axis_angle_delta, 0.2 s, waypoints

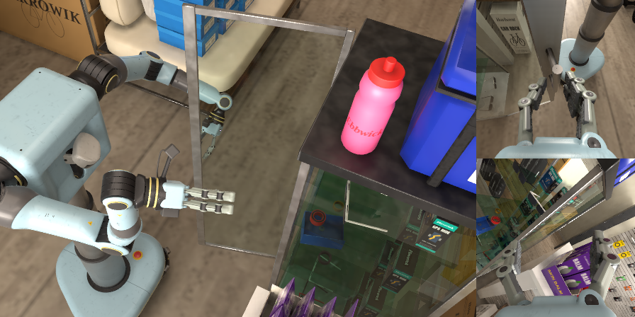R 607 -48 764, 84 49 -25, 49 -45 75, 104. L 270 423 149, -7 -76 -65, -100 9 0, 31. Camera 821 -520 1629, -22 54 -81, 90 43 4

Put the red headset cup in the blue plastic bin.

right position: 0.0 0.0 0.0
left position: 0.2 3.2 1.3; rotation: 0.51 0.76 -0.40 1.1
